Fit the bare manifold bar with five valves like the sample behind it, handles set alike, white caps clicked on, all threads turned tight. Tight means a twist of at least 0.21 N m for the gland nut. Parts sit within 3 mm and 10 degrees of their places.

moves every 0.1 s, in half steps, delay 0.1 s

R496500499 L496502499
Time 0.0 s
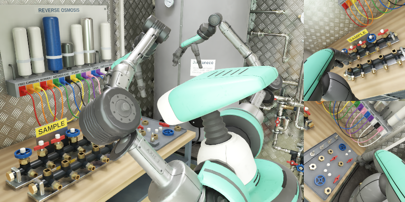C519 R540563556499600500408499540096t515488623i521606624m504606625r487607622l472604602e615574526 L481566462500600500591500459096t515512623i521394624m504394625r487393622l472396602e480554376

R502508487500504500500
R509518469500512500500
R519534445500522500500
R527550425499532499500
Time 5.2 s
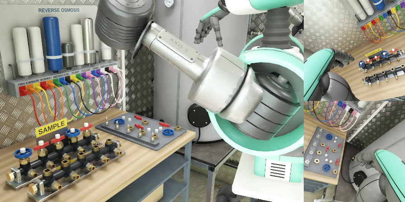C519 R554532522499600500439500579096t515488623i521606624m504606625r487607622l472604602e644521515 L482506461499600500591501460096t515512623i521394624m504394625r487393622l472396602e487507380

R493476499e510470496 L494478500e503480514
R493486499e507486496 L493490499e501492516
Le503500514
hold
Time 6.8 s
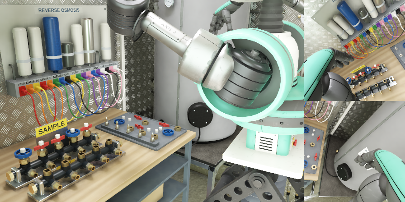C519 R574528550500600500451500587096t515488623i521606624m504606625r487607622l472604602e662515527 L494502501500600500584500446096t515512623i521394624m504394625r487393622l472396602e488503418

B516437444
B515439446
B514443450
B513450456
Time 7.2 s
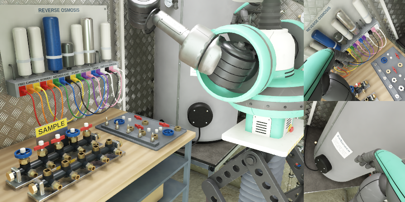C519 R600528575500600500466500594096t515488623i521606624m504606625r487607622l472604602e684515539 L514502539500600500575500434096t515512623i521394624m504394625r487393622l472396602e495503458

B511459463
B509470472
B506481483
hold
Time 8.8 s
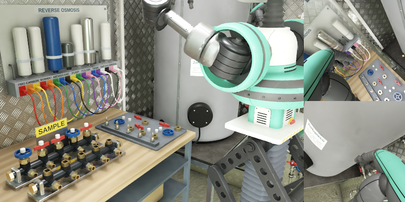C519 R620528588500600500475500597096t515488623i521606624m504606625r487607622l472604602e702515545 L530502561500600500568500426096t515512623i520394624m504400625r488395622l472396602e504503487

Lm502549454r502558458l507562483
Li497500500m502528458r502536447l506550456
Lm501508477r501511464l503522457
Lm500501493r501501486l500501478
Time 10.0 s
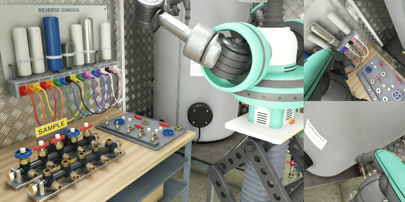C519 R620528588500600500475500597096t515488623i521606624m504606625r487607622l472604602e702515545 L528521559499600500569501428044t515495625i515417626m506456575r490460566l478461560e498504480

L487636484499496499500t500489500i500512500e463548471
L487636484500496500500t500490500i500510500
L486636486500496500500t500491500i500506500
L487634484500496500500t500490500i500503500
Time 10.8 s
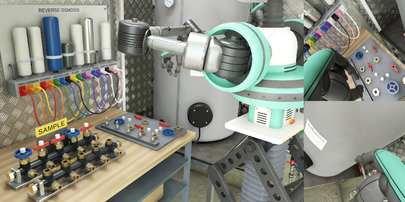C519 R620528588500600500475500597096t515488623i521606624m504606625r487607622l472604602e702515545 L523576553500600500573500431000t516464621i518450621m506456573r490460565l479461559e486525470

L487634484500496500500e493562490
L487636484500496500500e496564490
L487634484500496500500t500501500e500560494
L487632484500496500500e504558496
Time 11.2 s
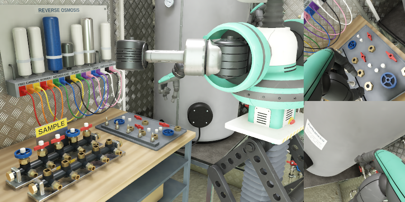C519 R620528588500600500475500597096t515488623i521606624m504606625r487607622l472604602e702515545 L521604550500600500575500433014t515473625i515434626m506456574r490460566l479461560e485539468

L489622486e507554499
L490606487501498501500e508548500
L494582491e508538503
L497556497
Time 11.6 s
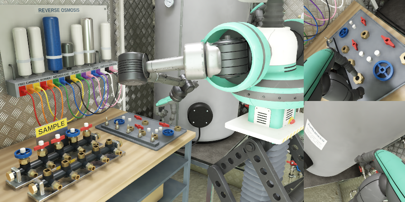C519 R620528588500600500475500597096t515488623i521606624m504606625r487607622l472604602e702515545 L518628547500600500576500435014t515473625i515434626m506456574r490460566l479461560e486550467

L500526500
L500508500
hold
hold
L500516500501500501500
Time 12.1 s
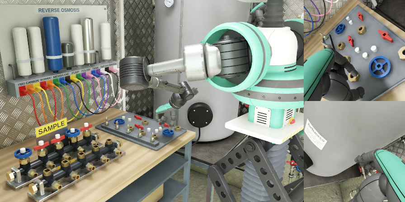C519 R620528588500600500475500597096t515488623i521606624m504606625r487607622l472604602e702515545 L518633547500600500576500435014t515473625i515434626m506456574r490460566l479461560e487553468

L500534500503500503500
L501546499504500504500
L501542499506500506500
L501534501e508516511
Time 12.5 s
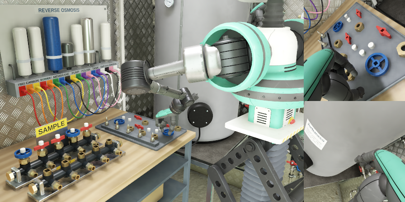C519 R620528588500600500475500597096t515488623i521606624m504606625r487607622l472604602e702515545 L518640547498600502576503435014t515473625i515434626m506456574r490460566l479461560e488557468

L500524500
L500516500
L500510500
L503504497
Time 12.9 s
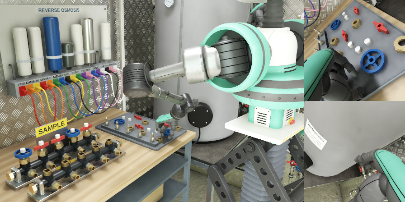C519 R620528588500600500475500597096t515488623i521606624m504606625r487607622l472604602e702515545 L518645547497600504576505435014t515473625i515434626m506456574r490460566l479461560e489559470

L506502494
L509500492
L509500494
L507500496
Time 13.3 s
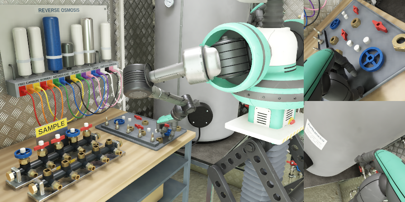C519 R620528588500600500475500597096t515488623i521606624m504606625r487607622l472604602e702515545 L519645546496600504576505435012t516471624i515434626m506456574r490460566l479461560e489560470

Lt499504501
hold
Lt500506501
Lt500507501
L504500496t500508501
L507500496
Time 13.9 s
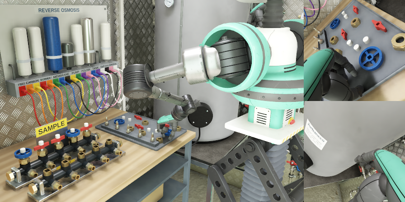C519 R620528588500600500475500597096t515488623i521606624m504606625r487607622l472604602e701515545 L520645546496600504576505435011t515470624i515434626m506456574r490460566l479461560e489560470

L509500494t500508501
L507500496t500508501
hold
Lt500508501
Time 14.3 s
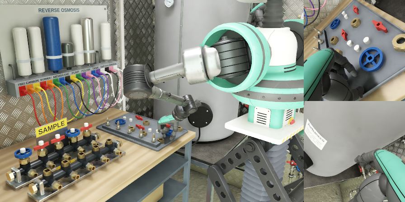C519 R620528588500600500475500597096t515488623i521606624m504606625r487607622l472604602e701515545 L521645545496600504576505435013t515473624i515434626m506456574r490460566l479461560e489560470

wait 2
L507500496
L510500493t500508501
L513500490
L513500490
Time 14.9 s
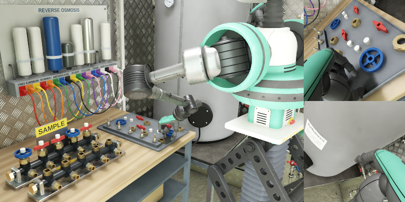C519 R620528588500600500475500597096t515488623i521606624m504606625r487607622l472604602e702515545 L522645545497600504576505435015t515474624i515434626m506456574r490460566l479461560e489561469

L514500489
L516500490
L516500490
L513500490
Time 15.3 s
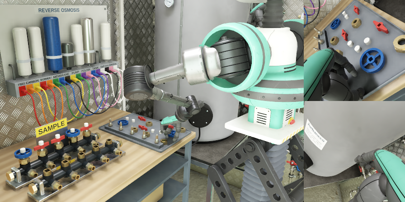C519 R620528588500600500475500597096t515488623i521606624m504606625r487607622l472604602e702515545 L524645543496600504576505435015t515475625i515434626m506456574r490460566l479461560e490561469

L513500490t500505500
L511500492e503498506
L509498494
L504492499
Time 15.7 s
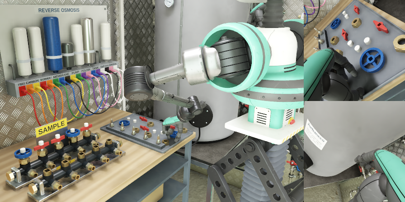C519 R620528588500600500475500597096t515488623i521606624m504606625r487607622l472604602e702515545 L526645541496600504576505435015t515475624i515434626m506456574r490460566l479461560e490562469

L497480503496500496500t500504501
L493468507493500493500
L486458511494500494500t500499500
L486456511t500496500
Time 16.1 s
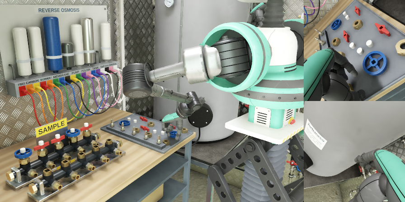C519 R620528588500600500475500597096t515488623i521606624m504606625r487607622l472604602e702515545 L525641542499600501576501435019t515479625i515434626m506456574r490460566l479461560e489559469

L489468508t500496500
Lt500497500
hold
hold
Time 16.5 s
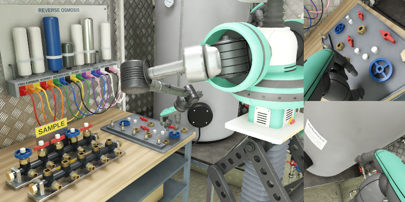C519 R620528588500600500475500597096t515488623i521606624m504606625r487607622l472604602e702515545 L523635543500600500576500435015t515475625i515434626m506456574r490460566l479461560e488556468

L492482497500498500500e493484496
L476464496
L443456491500496500500
L414462487500496500500
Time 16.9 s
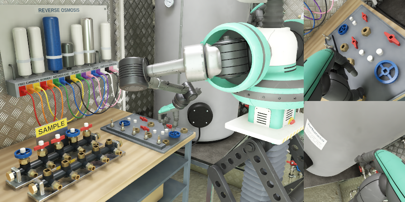C519 R620528588500600500475500597096t515488623i521606624m504606625r487607622l472604602e702515545 L520631543500600500577500436015t515474625i515434626m506456574r490460566l479461560e486554467

L397474484500494500500e479466433
L397486484500494500500e485472439
L421500488e492484458
L448508493500498500500e497496475
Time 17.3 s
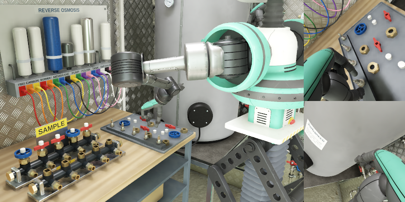C519 R620528588500600500475500597096t515488623i521606624m504606625r487607622l472604602e702515545 L500627540500600500579500439015t515474625i515434626m506456574r490460566l479461560e482547454

L476508496500498500500e499498490
hold
L500500500
hold
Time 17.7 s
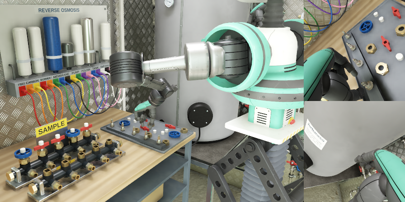C519 R620528588500600500475500597096t515488623i521606624m504606625r487607622l472604602e702515545 L495628539500600500580500439015t515474625i515434626m506456574r490460566l479461560e482547451

hold
hold
L500520500
L500538500
L500544500
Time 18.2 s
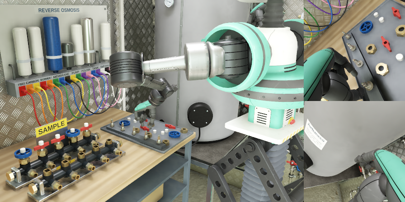C519 R620528588500600500475500597096t515488623i521606624m504606625r487607622l472604602e702515545 L495629539500600500580500439015t515474625i515434626m506456574r490460566l479461560e482547451

L500534500
L500520500
hold
hold
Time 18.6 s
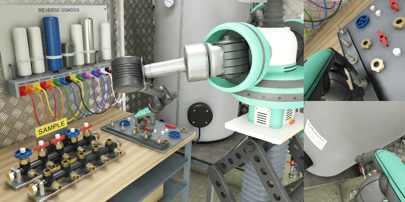C519 R620528588500600500475500597096t515488623i521606624m504606625r487607622l472604602e702515545 L495636539500600500580500439015t515474625i515434626m506456574r490460566l479461560e483551453

hold
R500500500 Lt500494500i500505500
hold
Lt500494500i500506500
Lt500494500i500506500
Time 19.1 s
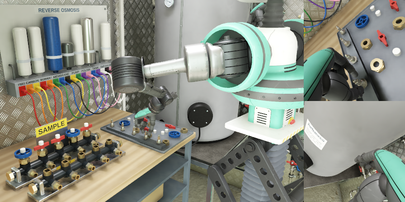C519 R620528588500600500475500597096t515488623i521606624m504606625r487607622l472604602e702515545 L495636539500600500580500439009t515470625i515437626m506456574r490460566l479461560e483551453

Lt500494500i501506500
Lt500494500i501506500
Lt500494500i501506500
Lt500496498i500504498
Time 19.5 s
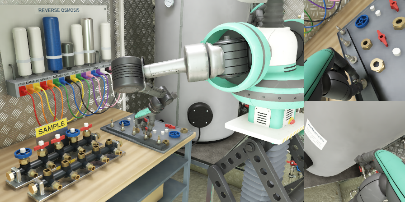C519 R620528588500600500475500597096t515488623i521606624m504606625r487607622l472604602e702515545 L495636539500600500580500439000t515464625i516443626m506456574r490460566l479461560e483551453

Lt501491496i502510496m500500498r500500498l500500498
Lt502486494i503514494m500500497r500500497l501500497
L500488500t502485494i503514494m500500497r500500497
L501466499i502515494m500500497r500500497l501499497
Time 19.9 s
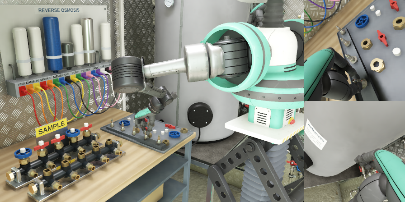C519 R620528588500600500475500597096t515488623i521606624m504606625r487607622l472604602e702515545 L495636539500600500580500439000t515463624i517445626m506456572r490460564l479461558e483551453

L489446486500494500500t502486495m500500497r500500497
L469438463500482500500m500500497r500500497l500500498e492466455
L445438436500468500500m501500497r500500497l500500498e493464433
L430442415500458500500e499470419
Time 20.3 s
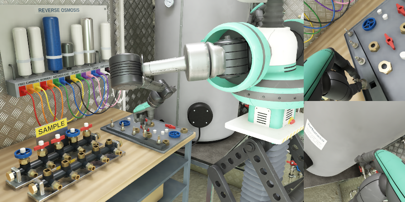C519 R620528588500600500475500597096t515488623i521606624m504606625r487607622l472604602e702515545 L493627536500600500583500444000t515462624i517445626m506456569r490460561l479460555e482547448

L420448402499452499500m500500497r500499497l500499498e505474408
L414450399499450499500e512478410
L414454399500448500500m500500497l500499498e518480415
L413460398500446500500
